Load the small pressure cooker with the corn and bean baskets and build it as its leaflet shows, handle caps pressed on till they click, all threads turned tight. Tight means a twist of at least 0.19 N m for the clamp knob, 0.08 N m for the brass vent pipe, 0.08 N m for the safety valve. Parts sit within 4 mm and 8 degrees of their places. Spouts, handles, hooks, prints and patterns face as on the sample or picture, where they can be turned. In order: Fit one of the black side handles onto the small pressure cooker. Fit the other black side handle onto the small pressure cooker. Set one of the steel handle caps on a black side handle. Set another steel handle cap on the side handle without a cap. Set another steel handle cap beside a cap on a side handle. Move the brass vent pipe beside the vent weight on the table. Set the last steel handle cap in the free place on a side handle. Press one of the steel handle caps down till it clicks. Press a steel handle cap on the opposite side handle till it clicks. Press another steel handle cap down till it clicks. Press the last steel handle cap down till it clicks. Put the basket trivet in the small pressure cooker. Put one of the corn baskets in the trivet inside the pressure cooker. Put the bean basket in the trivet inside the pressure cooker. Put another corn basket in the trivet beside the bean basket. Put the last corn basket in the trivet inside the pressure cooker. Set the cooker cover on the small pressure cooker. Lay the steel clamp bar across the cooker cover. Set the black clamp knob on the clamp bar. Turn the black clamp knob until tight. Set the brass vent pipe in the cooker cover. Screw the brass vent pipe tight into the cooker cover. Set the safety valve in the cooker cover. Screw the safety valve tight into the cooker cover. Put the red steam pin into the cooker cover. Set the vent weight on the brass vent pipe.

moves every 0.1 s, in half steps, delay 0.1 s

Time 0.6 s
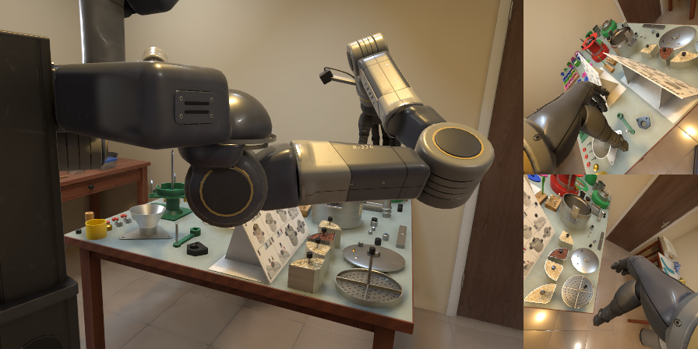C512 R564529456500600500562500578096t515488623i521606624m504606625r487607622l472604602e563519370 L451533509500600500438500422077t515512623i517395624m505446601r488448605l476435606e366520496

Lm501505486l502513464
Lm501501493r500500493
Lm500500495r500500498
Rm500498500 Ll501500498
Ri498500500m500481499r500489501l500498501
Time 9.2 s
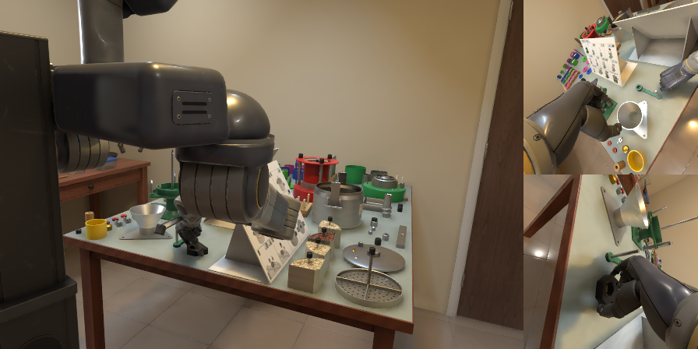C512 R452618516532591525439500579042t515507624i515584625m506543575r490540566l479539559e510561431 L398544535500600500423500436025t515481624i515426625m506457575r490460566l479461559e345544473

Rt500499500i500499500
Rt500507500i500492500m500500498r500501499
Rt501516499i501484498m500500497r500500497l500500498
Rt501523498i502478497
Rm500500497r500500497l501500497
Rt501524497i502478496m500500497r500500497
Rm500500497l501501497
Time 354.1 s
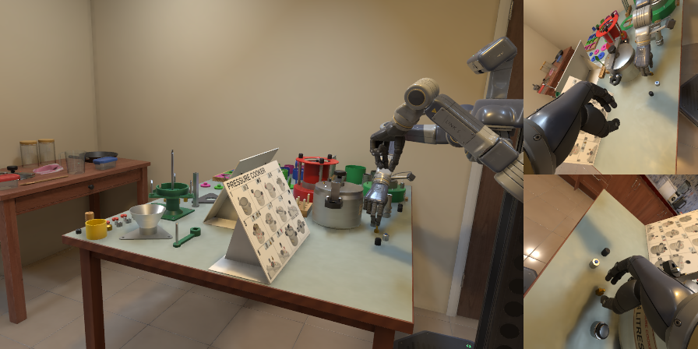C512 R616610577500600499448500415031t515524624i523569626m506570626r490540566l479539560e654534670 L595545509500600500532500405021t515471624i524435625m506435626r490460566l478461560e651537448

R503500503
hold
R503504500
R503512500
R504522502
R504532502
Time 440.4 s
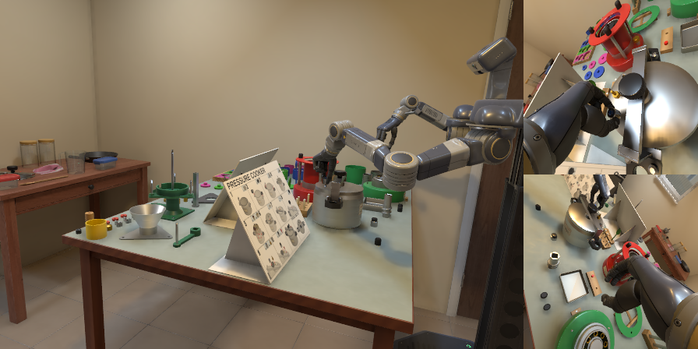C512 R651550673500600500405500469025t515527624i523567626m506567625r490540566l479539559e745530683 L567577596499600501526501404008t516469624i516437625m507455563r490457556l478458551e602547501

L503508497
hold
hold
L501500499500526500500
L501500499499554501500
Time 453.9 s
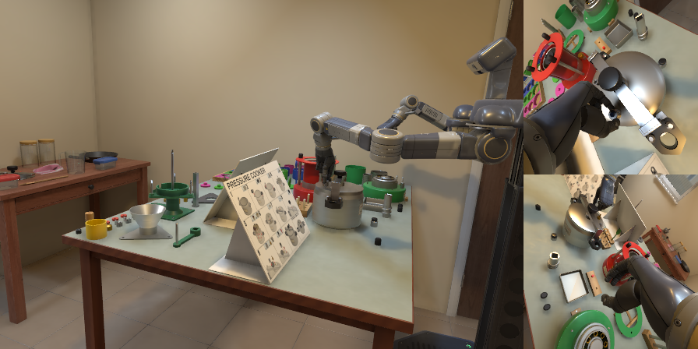C512 R651550673500600500405500469025t515527624i523567626m506567625r490540566l479539559e745530683 L567577596489597477456475414010t516471624i515438625m507456563r490458556l478459551e597532522

hold
hold
hold
Lt500493498i501507498
L500498497499494501500t500501500i500501500
L500498497499474501500t500502500i500499500
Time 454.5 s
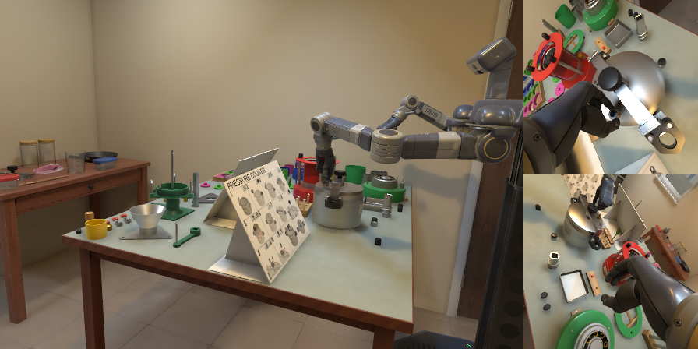C512 R651550673500600500405500469025t515527624i523567626m506567625r490540566l479539559e745530683 L567577596489597477456474414010t516471624i515437625m507456563r490458556l478459551e597532522

L499498499501452501500t500503500i500498500
L497500497501426501500t500503500i500497500e499492465
L494500497500406500500
L496498498500398500500t500501500
L499498499501396499500i500499500m500500502r500501501l500501501e500480480
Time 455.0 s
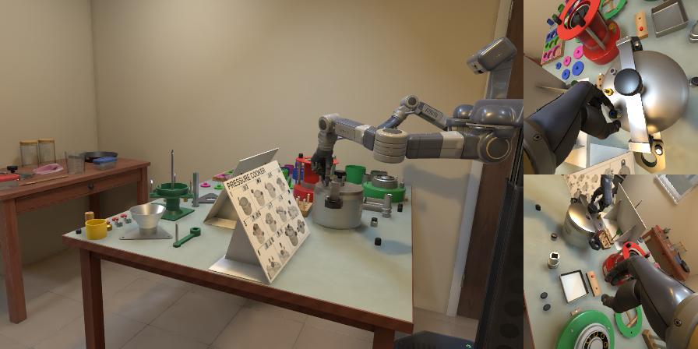C512 R650550673500600500405500469025t515527624i523567626m506567625r490540566l479539559e745530683 L566577596504596474517473405016t515475624i515434625m507456563r490458556l478459551e597530514

L499498496501396499500i500499500m500501506r500503503l501502503
L497498494500396500500i500498500m500502507r500501506l500502505e500470506
L497498494500396500500m499501507r500501505
L499498493501394501500m499500505e499474528
L502498493501394501500r500500502l501500502
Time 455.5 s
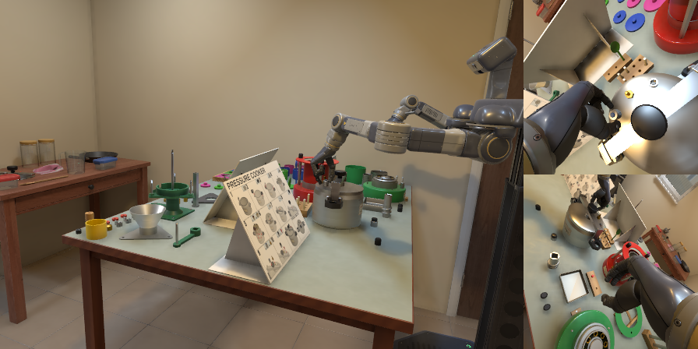C512 R651550673500600500405500469025t515527624i523567626m506567625r490540566l479539559e745530683 L566577596524596490589474463016t515475624i515431625m506457571r490460562l478461556e597524513

L502498493500396500500r500500502e500486547
L502500493500396500500m500499502r500500502l501500502
L503500494500396500500r500500502l500500502e503498555
L504500493501396499500r500500502
L504498493501396499500r500500502e506506555
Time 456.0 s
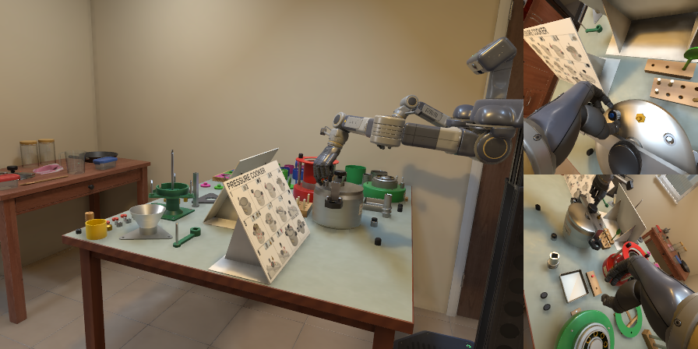C512 R651550673500600500405500469025t515527624i523567626m506567625r490540566l479539559e745530683 L566577595521597515580474555017t515475624i515431625m506456574r490460565l479461559e598520525

L506500494500396500500e509510553
L507498496500400500500e509512550
L507500496500416500500e508514540
L504500496500438500500e506510527
L504500496500466500500
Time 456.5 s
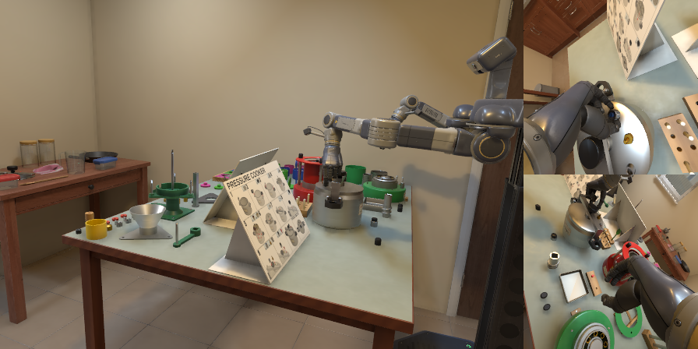C512 R651550673500600500405500469025t515527624i523567626m506567625r490540566l479539559e745530683 L567577595502597526507474596017t515475624i515431625m506456574r490460566l478461559e599523537

hold
hold
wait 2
L500498497500500500500
L501498499
hold
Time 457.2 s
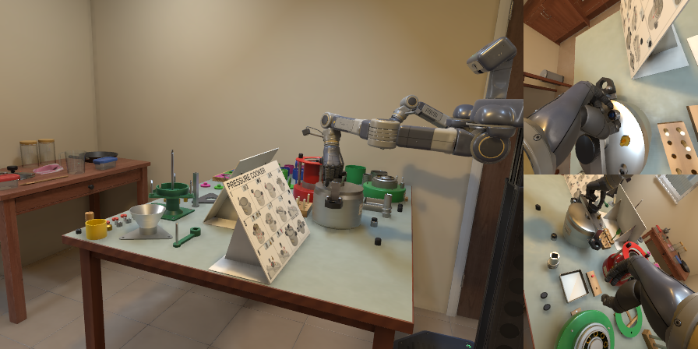C512 R651550673500600500405500469025t515527624i523567626m506567625r490540566l479539559e745530683 L567577595499597526498474597017t515475624i515431625m506456574r490460566l478461559e600524539

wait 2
Lt500496500i500505500
L501498499500502500500
Lt500496500
L500500497500502500500t500497500i500505500
Lt500497500i499500500
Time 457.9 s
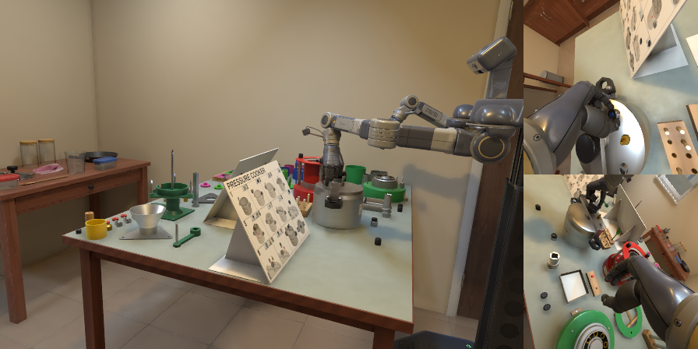C512 R651550673500600500405500469025t515527624i523567626m506567625r490540566l479539559e745530683 L567577595500597526499474597012t515472624i515434626m506456574r490460566l478461559e600524540

L502500496500506500500t500501500i500502499
L500498497500524500500t500495499i501507498m500500499r500500499
L499498499501546501500t501489497i502513496m500500497r500500497l501500498
L499498499501572501500t501484495i503515495e494488467
L497498500500592500500m500500497r500500497l501499497
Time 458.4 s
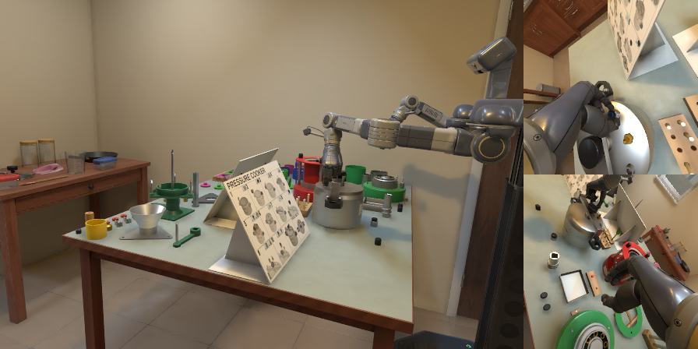C512 R650550673500600500405500469025t515527624i523567626m506567625r490540566l479539559e745530683 L567577595504597525517474595009t516470624i515437625m506456573r490460565l479461559e599523537

L497498500500602500500i502515496m500500497r500500497e493488455
L497498500501604499500m500500497r500500497l501500498
L497498500500604500500m500500497r500500497l500500498e496494446
L499498501500604500500m500500497r500500497l500500498
L501498501500604500500e498502452
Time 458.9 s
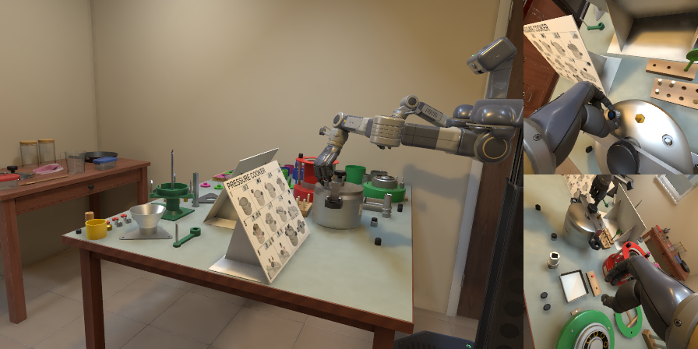C512 R651550673500600500405500469025t515527624i523567626m506567625r490540566l479539559e745530683 L566577596523597511588474541009t516470624i515438625m506456569r490460561l479460555e598520524

L501500501501604499500t500484495i502513495m500500497r500499497l500499498
L501498501501602499500
L503498500501602499500m500500497l500499498e501520469
L503498500501604499500
L503498500500604500500m500499498r499499499l500499499
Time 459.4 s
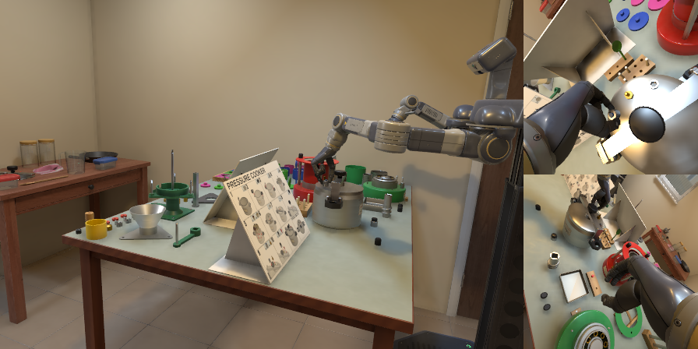C512 R651550673500600500405500469025t515527624i523567626m506567625r490540566l479539559e745530683 L567578596522597486582474449009t517470624i515438625m506456565r490459557l479459552e597523513

L504498499500604500500e500530503
L506498497501604499500
L506498497501604499500t498485496r500498499e498518530
L506498497501600499500
L506498497500584497500
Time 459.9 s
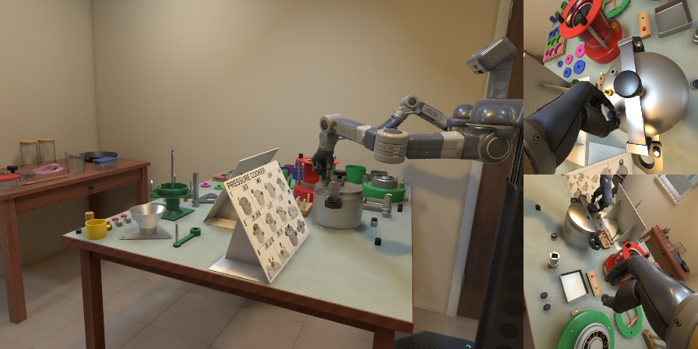C512 R651550673500600500405500469025t515527624i523567626m506567625r490540566l479539559e745530683 L567577596497597474492474404009t517470624i515437625m507455563r490458556l478458551e597531517

L503498497499562499500
L503498497500534500500
hold
L501498499499502499500
hold
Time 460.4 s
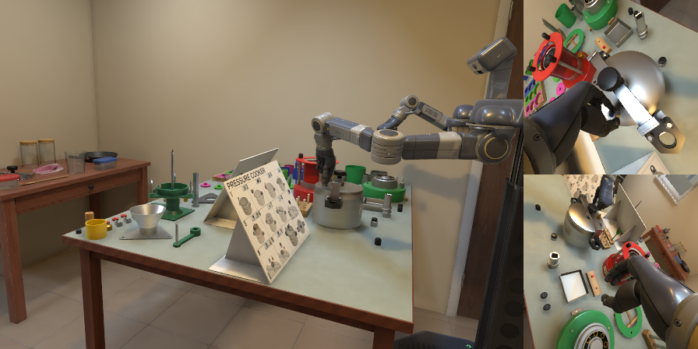C512 R651550673500600500405500469025t515527624i523567626m506567625r490540566l479539559e745530683 L567578596487597478456474414009t516470624i515437625m507455563r490457556l478458551e597532521

hold
Lt499489497i502511497
L501498499499494499500t500496499i501504499
L500498497501474499500t500501500i500499500e499496487
L499498499501450499500t500502500i500498500
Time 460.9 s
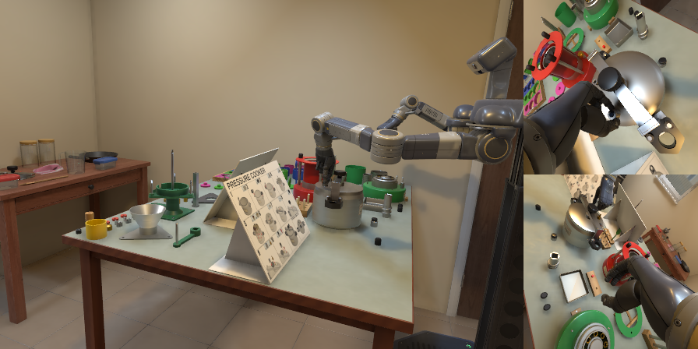C512 R651550673500600500405500469025t515527624i523567626m506567625r490540566l479539559e745530683 L567577596489597477459474413010t516471624i516437625m507455563r490457556l478458551e597532521

L497500497500424500500t500503500i499497500e499492467
L497500497499404499500t500503500i500497500
L497498497500396500500
L497498497500394500500m500500501e502476479
L496498496501394499500t500501500i500499500m500501505r500501502l500500503
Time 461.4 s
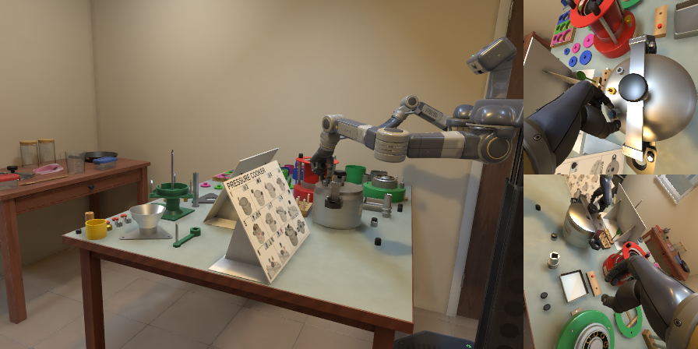C512 R651550673500600500405500469025t515527624i523567626m506567625r490540566l479539559e745530683 L567577596512597477545474415016t516474624i515433625m507455563r490457556l478458551e597528512

L497500494501394499500m500500506r500502506l501502505e501468501
L499500493500394500500m500500506r500502504l500501503
L500498494500394500500t499501500r500502506l501502505
L500498494500394500500r500501505e499482542
L502498493500394500500m500500502l501501504
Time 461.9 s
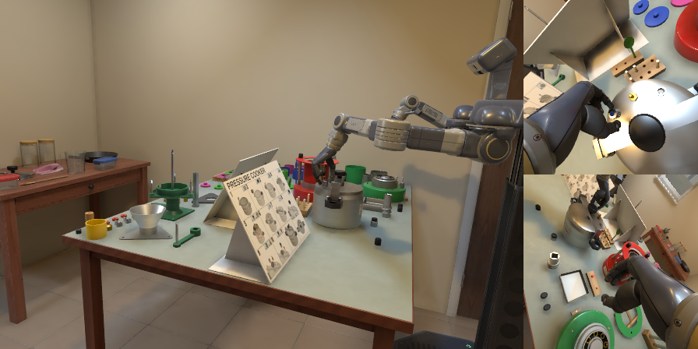C512 R651550673500600500405500469025t515527624i523567626m506567625r490540566l479539559e745530683 L567578595526597498596474493017t515475624i515432625m507455570r490460563l479461557e597521517

L502498493500394500500l500500502e502490554
L504500493500394500500m500500502r500500501l500500501
L504498493500394500500m500500502r500500501e506502552
L504500493500396500500e507506551
L506500494500396500500e507512557
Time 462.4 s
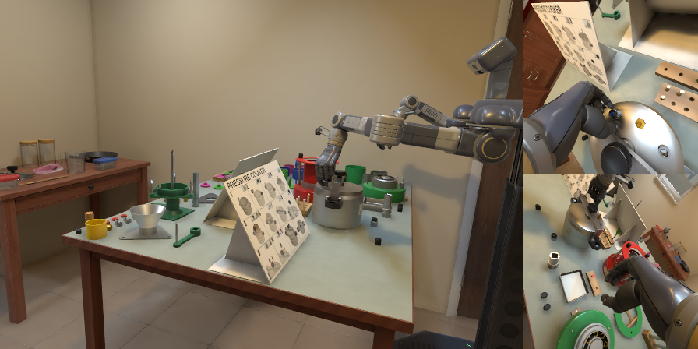C512 R651550673500600500405500469025t515527624i523567626m506567625r490540566l479539559e745530683 L567577595517597520564474572017t515475624i515432625m507455572r490460566l479461559e598520528

L507500496500398500500m500501501e509518550
L507500496500416500500e508514540
L504498496500438500500e506508527
L503498497500466500500m500500501
hold
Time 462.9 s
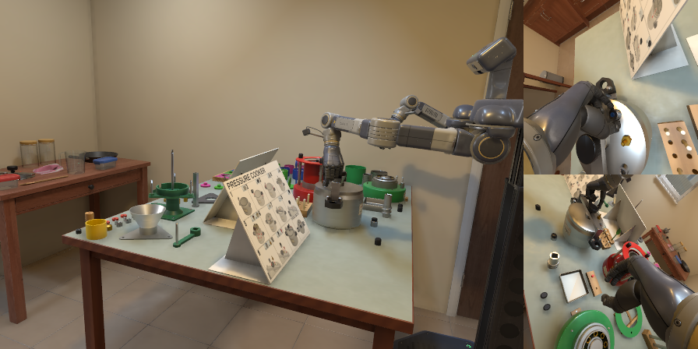C512 R651550673500600500405500469025t515527624i523567626m506567625r490540566l479539559e745530683 L567577595499597526496474597017t515475624i515432625m507456574r490460566l479461559e600523539

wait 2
Lt500495500i500504500
hold
Lt500495500i500504500
L502498496500502500500t501500500i500504500
Lt500501500i500504500
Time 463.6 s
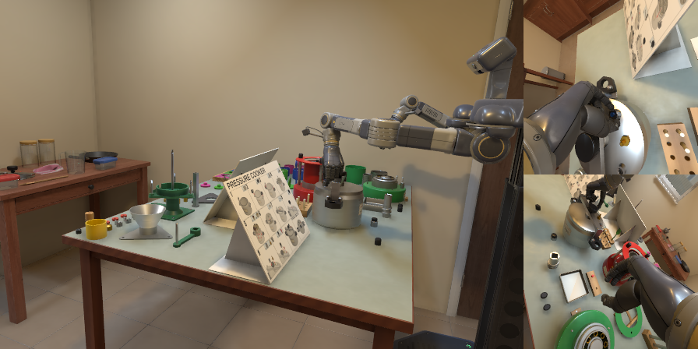C512 R651550673500600500405500469025t515527624i523567626m506567625r490540566l479539559e745530683 L567577595499597526495474596012t515472625i516435625m507456574r490460566l479461559e600523540

L502500496500506500500i500505500
L500500497500524500500t500494499i500503499
L499500499501546501500t501487497i501507497m500500497r500500498l500500498
L496498498501574501500t501486497i502509497r500500497l501500497
L496498498500594500500i502511497m500500497e492484463
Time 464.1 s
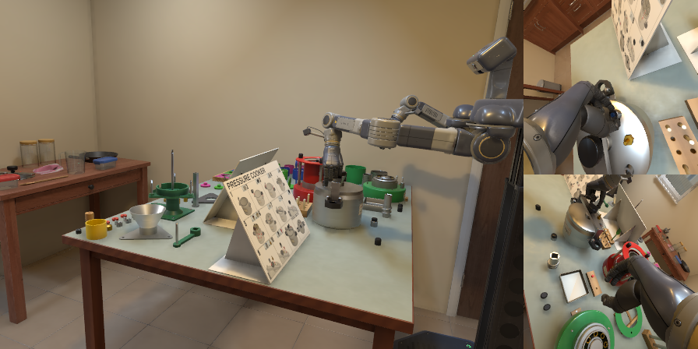C512 R651550673500600500405500469025t515527624i523567626m506567625r490540566l479539559e745530683 L567577595503597526513474596010t515472625i515437625m507456574r490460566l479461559e599523537

L494498500500602500500t500491498i501509498m500500497r500500497l501499497
L496498501500606500500t500493498i501507498m500500497r500500497e494488450
L497500503500606500500m500500497l500500498
L498500504501604499500m500500497r500500497l500500498e497498448
L500498503501604499500m500500497l500500498
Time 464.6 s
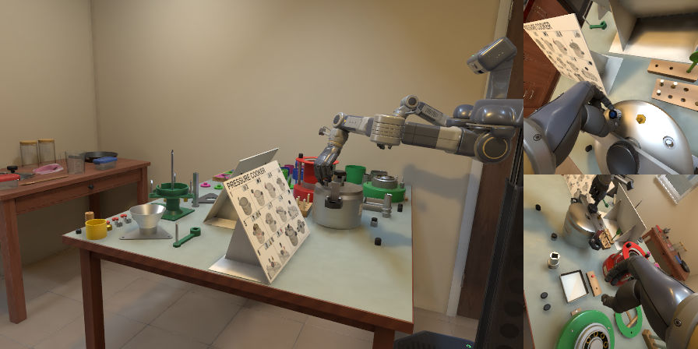C512 R651550673500600500405500469025t515527624i523567626m506567625r490540566l479539559e745530683 L566578595524597509590474534010t515471624i515437625m507456569r490460561l479460555e598520522

L501498504500606500500e500510453
L504500504500606500500m500500497r500499499l500499499
L506498503500604500500t500492498i501508498l500499499e501524466
L506498503501604499500i501507498r500499499
Re499498501 L507500502501606499500t500491498i501509498r499499499l500499499e499528490
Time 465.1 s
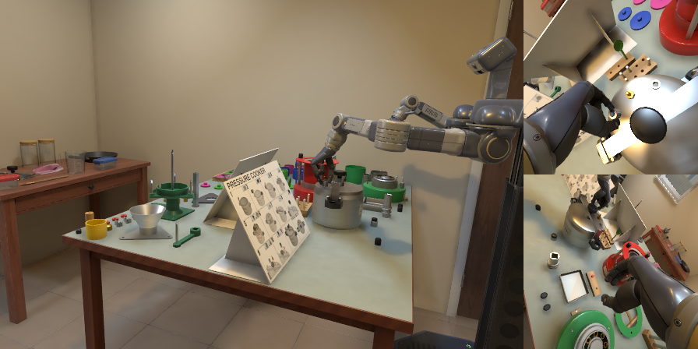C512 R650550673500600500405500469025t515527624i523567626m506567625r490540566l479539559e745530683 L566577596522596486583474450010t515471624i515437625m507456565r490459558l479459553e597523513

L507500502501606501500t500492498
L507498499501606501500t500491498i501510497m500499499r499499499
L507500499500606500500t501489497i502512496r500499499l500500499e498520532
L509500497500602500500t500493499i501508498
L507498496500586500500t500493498i501507498
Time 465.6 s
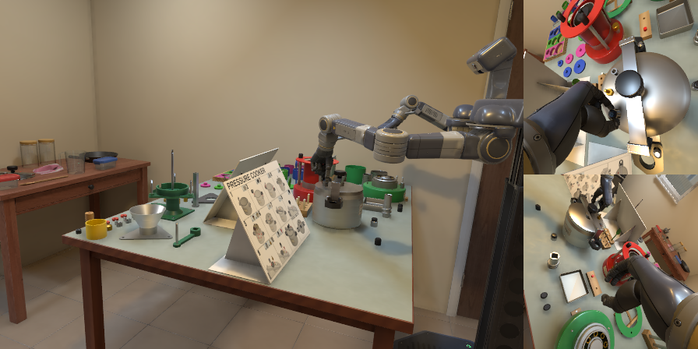C512 R651550673500600500405500469025t515527624i523567626m506567625r490540566l479539559e745530683 L567578596501597474502474403010t515470624i515437625m507455563r490458557l478458552e597530515

L504498496500564500500l501500500
L504500496499536501500m499500501l501500501
hold
L502498496
Lt501491498i501508498
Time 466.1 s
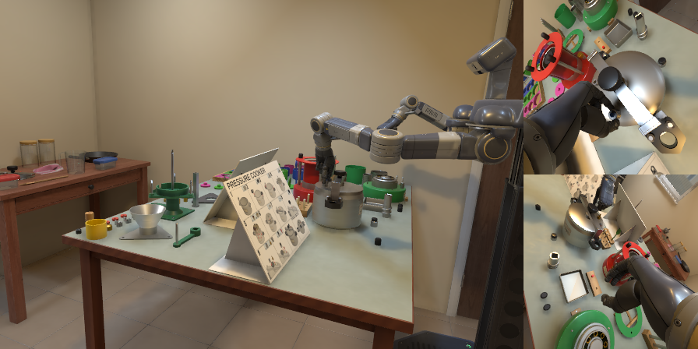C512 R651550673500600500405500469025t515527624i523567626m506567625r490540566l479539559e745530683 L567578596488597477456474414010t515471624i515437625m506455564r490458557l479458552e597532522

Lt501494499i501505499
Lt500498500i500502500
L502498496500494500500t500501500i500499500
L500498497500474500500t500502500i500498500e500494486
L499500499500450500500t500504500i500497500
L497500497501424501500
L496500496501404501500i500498500m500501501r500501501l500501501e499486462
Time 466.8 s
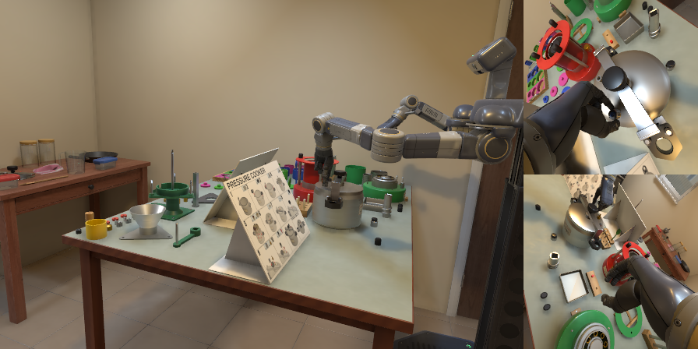C512 R651550673500600500405500469025t515527624i523567626m506567625r490540566l479539559e745530683 L567578596493596475474474407014t514473624i515434626m506455564r490458557l479458552e597531519

L494498497500396500500i500498500m500502504r500500503l500502504
L496498498500394500500m500501503r500501504l500501503
L497498497501394499500t501500500m500502505l500501503e502470493
L497498494503394500500m500500506r500503504
L499498493500392500500r500502504l500500502
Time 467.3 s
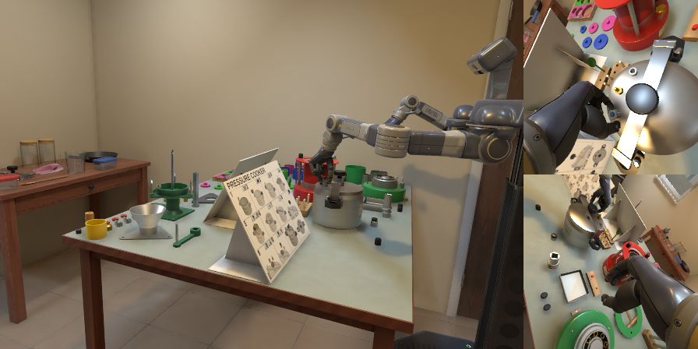C512 R651550673500600500405500469025t515527624i523567626m506567625r490540566l479539559e745530683 L566578596517596480562474426017t514475625i515431626m506457568r490459561l478460555e597525512

L500498494500392500500m500499504e499476534
L500498494500394500500l501500502
L502498493500394500500r500499501e502482545
L502500493500394500500r500499501l500500502
L502498493500394500500r500499501l500500501
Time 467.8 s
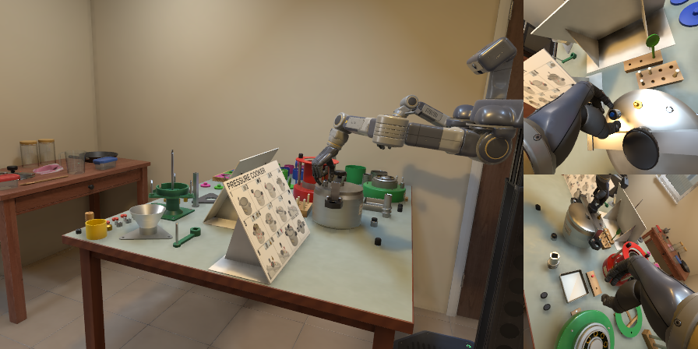C512 R651550673500600500405500469025t515527624i523567626m506567625r490540566l479539559e745530683 L566578595526596504595474514017t515475625i515431626m506457574r490461565l479460558e598519520

L504500493500394500500l500500501e504506560
L507500493500394500500r500500501e507504554
L507498493500394500500l501501501e509510550
L506498494500398500500e509516550
L506500497500414500500e509516538
